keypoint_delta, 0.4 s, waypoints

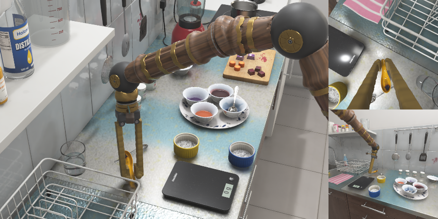R -81 1053 1137, 6 97 -25, -95 -2 -30, 16. Camera 1951, 1 58 82, 100 -2 0

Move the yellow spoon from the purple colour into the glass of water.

R482436533441465412469461434
